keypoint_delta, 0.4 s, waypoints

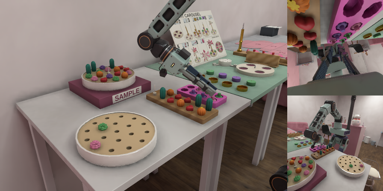R 229 315 745, 76 57 -32, 39 0 92, 22. Camera 377, -1 41 91, 100 2 0

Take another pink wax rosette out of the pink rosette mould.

R501516500501501503498502495
